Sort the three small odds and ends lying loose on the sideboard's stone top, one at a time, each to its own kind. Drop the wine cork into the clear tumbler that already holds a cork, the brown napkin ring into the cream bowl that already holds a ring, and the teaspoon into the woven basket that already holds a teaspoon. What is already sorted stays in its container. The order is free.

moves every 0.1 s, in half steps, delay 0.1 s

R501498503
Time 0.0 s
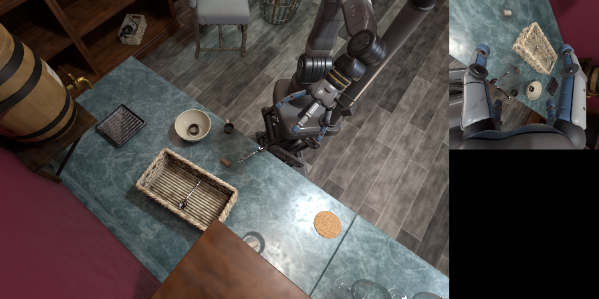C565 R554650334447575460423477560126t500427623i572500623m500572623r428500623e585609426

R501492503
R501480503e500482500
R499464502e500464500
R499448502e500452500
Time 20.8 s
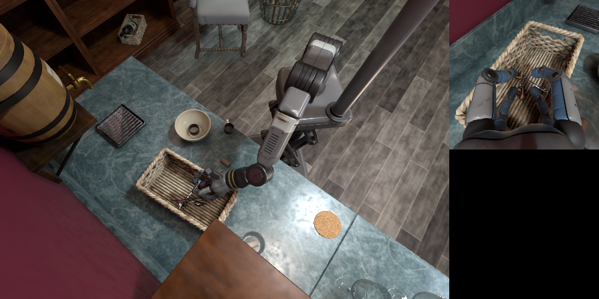C565 R485698308417556501543563564040t500473623i527500623m500526623r474500623e556624354

R538492594505512503500
R535510602506512501500t500493500i508500500m500508500r492500500
R534518604507510500500t500495500
R533520601509508501500t500492500i508500500m500508500r492500500
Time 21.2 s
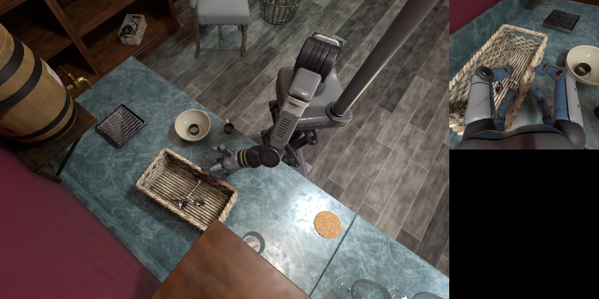C565 R491700326417555508546562564054t500467623i533500623m500533623r467500623e559614360

R533520601509508501500
R533520601507508500500t500492500i508500500m500508500r492500500
R534520604506508499500
R533518601504508498500t500493500i508500500m500508500r492500500
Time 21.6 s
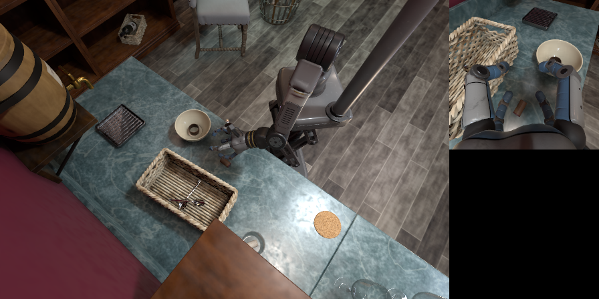C565 R499704348417554515549559564069t500458623i541500623m500541623r459500623e560610364

R532520600504510498500t500495500r494500500
R528526598502512497500t500493500i508500500m500508500r492500500
R524534593500512496500
R517542582498512496500t500495500i505500500m500506500r494500500
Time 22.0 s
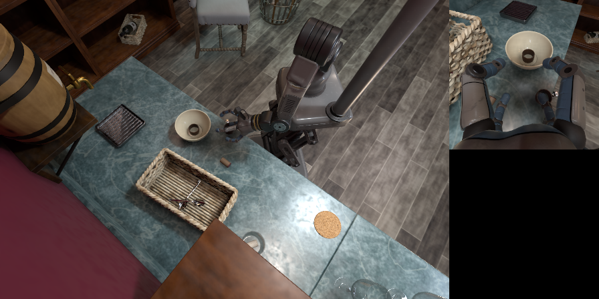C565 R505710369420556521555557561084t500451623i549500623m500549623r452500623e557610366

R507550564495514497500i503500500
R501548543494512499500
R496536521496508500500
R497522508
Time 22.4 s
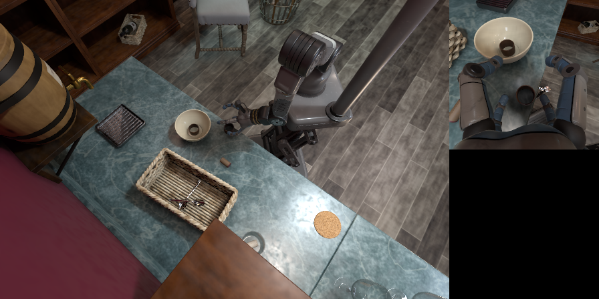C565 R505720378422557525560558554090t500448623i551500623m500552623r448500623e550618364

R500508504498502499500
hold
hold
hold
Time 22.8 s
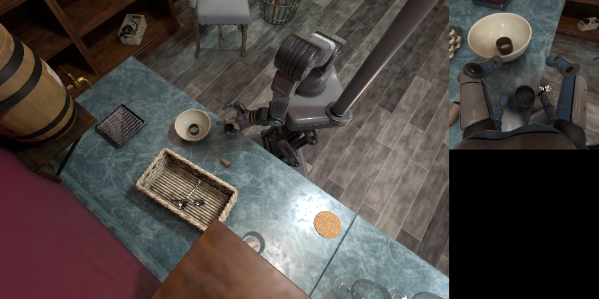C565 R505721379423558525561558553090t500448623i551500623m500552623r448500623e549619364

R502504501
R499512502
R495522504
R495528504
R495524504
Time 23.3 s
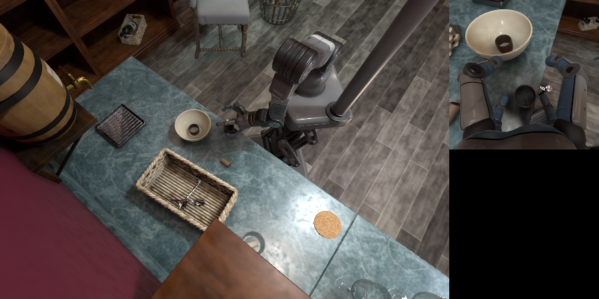C565 R504725379423558525561558553090t500448623i551500623m500552623r448500623e546624362

R498518503t500507500i494500500m500495500r505500500
R501510503t500513500i488500500m500489500r512500500
Ri488500500m500489500
R503500502t500511500i488500500m500488500r512500500
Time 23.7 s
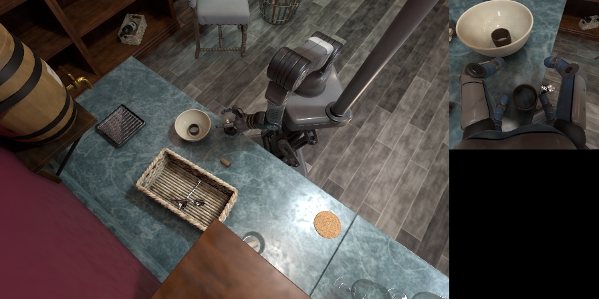C565 R504729379423558525561558553076t500457623i545500623m500546623r455500623e545627361

R503500502t500504500i494500500m500489500r511500500
R504500500t500505500i495500500m500495500r505500500
Rt500501500i499500500m500498500r502500500
R503492502t500504499i494500499m500493498r507500498
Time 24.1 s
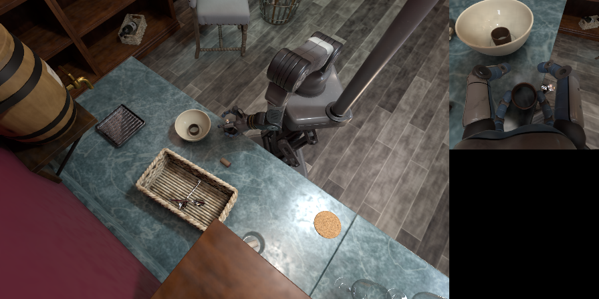C565 R504729379423558525561558554061t500464623i536500623m500539624r462500624e545627361

R502482504502500501500t500507498i489500497m500488497r512500497
R501466503t500509498i487500497m500485496r515500496
R502452501
R503446502t500503499i495500499
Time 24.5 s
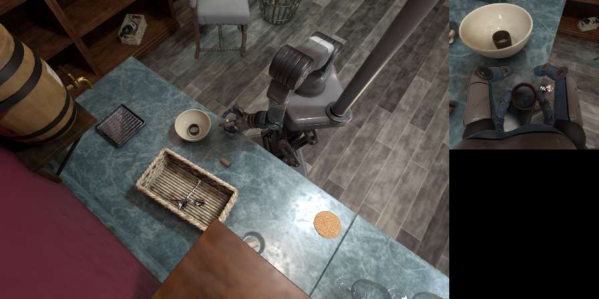C565 R504723379422558526561558554051t500473621i525500621m500537623r463500623e548621363

R502446504t500494502i508500503m500495500r504500500
R501458503i509500503m500494500r505500500
R501474503m500493500r506500500
R502488501m500491500r508500500
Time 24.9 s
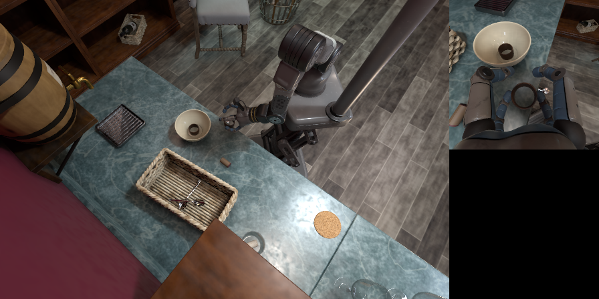C565 R504714379422558526561558554057t500468623i531500623m500538624r462500624e551612368

Rm500491499r509500499
Rm500490499r510500499
Rm500489498r511500498
Rm500488498
Rm500488497r512500497
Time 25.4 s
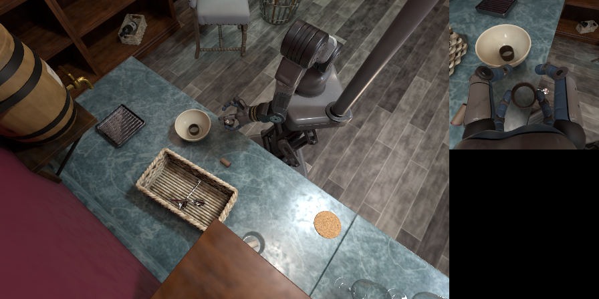C565 R504714379422557526561558554057t500467623i532500623m500537624r463500624e552612368

R496494502497500501500m500487497r513500497
R486490500494498499500m500486496r514500497
R467480500491494499500m500485496
R446468499487488501500r515500496
R427460499488482504500m500484496r516500496
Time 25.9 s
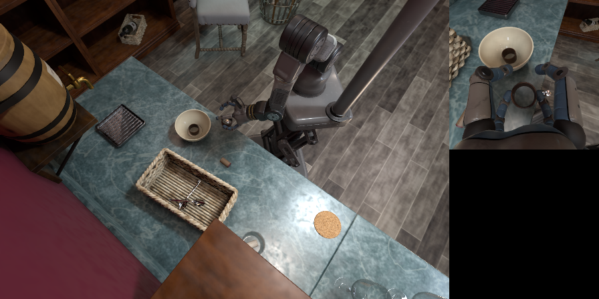C565 R499711378422559521560560553057t500467623i532500623m500537624r463500624e549608375

R414452498489476507500m500484495r517500495
R409454497492472509500m500483495r517500495
R412464497497468508500m500482495r518500495
R422486493503466507500r518500495
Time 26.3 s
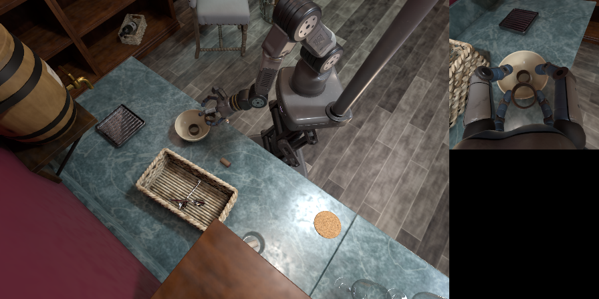C565 R480703377417556502547567558057t500467623i532500623m500537624r463500624e545605387

R430510491510466504500m500481495r519500495
R442530492512466500500m500480494r520500494
R449540491513468499500
R461540494513474499500m500479494r521500494
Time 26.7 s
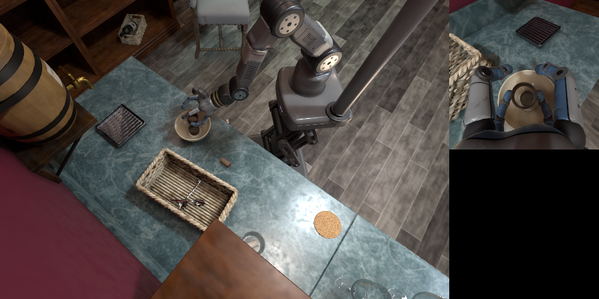C565 R465706374419556485530563572057t500467623i532500623m500537624r463500624e536612392

R474530496510480499500m500478494
R488514497504488500500m500478493r522500493
R496504500m500477493
Rm500476493r523500493
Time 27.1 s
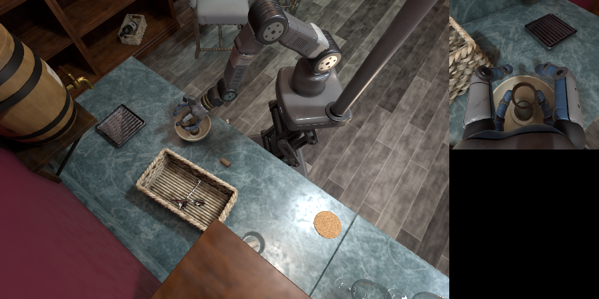C565 R460712373421558478520558579056t500467623i532500623m500537623r464500623e532616393

R503498502m500476492r524500492
Rm500475492
R502502501r525500492
R500514500m500474492
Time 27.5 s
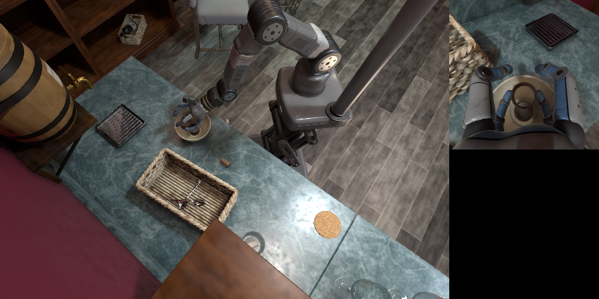C565 R460713373421558478521558579056t500467623i532500623m500537623r464500623e531616393

R498522499m500473491r526500491
R499526497
R499518497t500487500i513500500m500485495r514500495
R500504500t500484500i517500500m500490497r508500497
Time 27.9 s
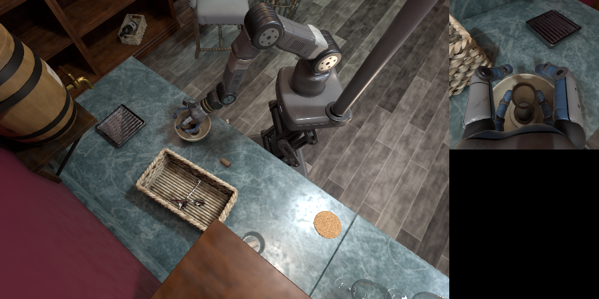C565 R459718372421558478521558579057t500467623i533500623m500537623r464500623e529621392

R501496503m500493497r506500497
R499492502m500495498r505500498
Rm500497499r503500499
Rm500499499r501500500
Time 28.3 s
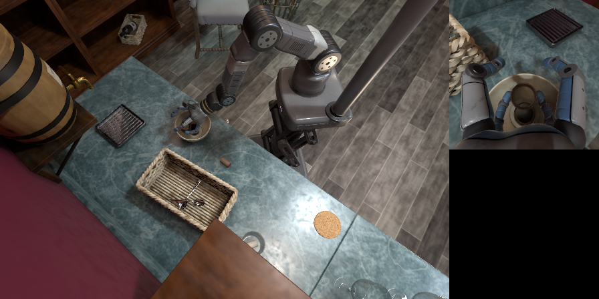C565 R459718372421558478521558579073t500451623i549500623m500538622r462500622e529620392

Rm500501500r499500500
Rm500503500r498500500
Rm500504500r496500500
Rm500505500r495500501
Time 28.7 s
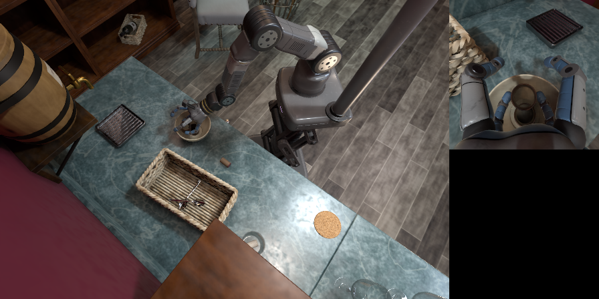C565 R459718372421558478521558579076t500451623i549500623m500541622r459500622e529620392

Rm500507501r493500501
Rm500507501r494500501
Rr495500500
hold
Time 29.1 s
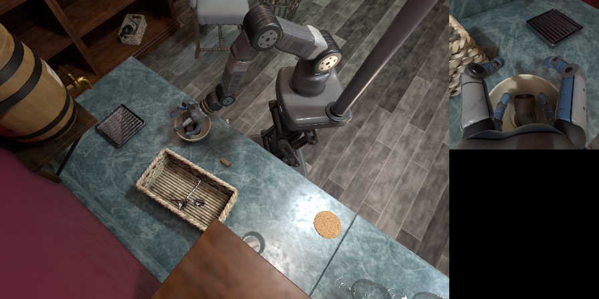C565 R459718372421558478521558579083t500451623i549500623m500548623r452500623e529620392

R503492502
R507482504499498502500
R514466504500496504500
R522448502500494507500
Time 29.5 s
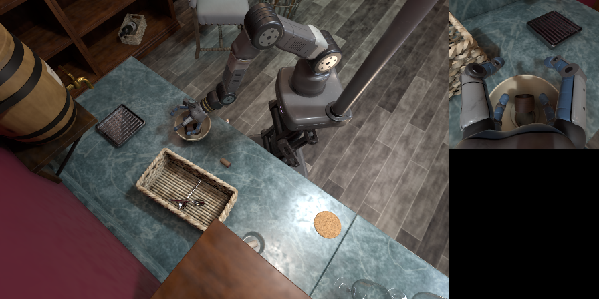C565 R461713372421556476518559579084t500451623i549500623m500549623r451500623e531618393

R539438494500490507500
R557438481499484509500
R568456467501480506500
R573484451502474501500
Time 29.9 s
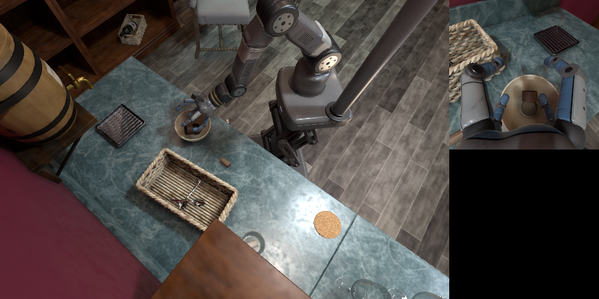C565 R473702366422553467505559581084t500451623i549500623m500549623r451500623e539607393

R574508442502472497500t500499500m500501500
R574518438501472494500
R574520438500472496500
R575520441502470497500
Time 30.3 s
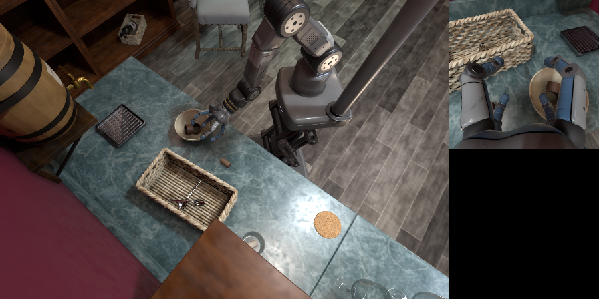C565 R487705353431555453492558581085t500450623i549500623m500549623r451500623e542607388

R572526441502470497500
R565534442500472496500
R549544448499474494500i501500500r499500500
R527552460498480496500
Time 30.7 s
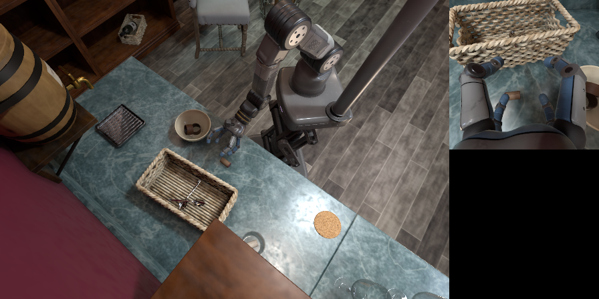C565 R501713340444558441477557578086t500450623i549500623m500549623r451500623e541612380

R510548476498488499500
R502534489500494500500
R500520496
hold
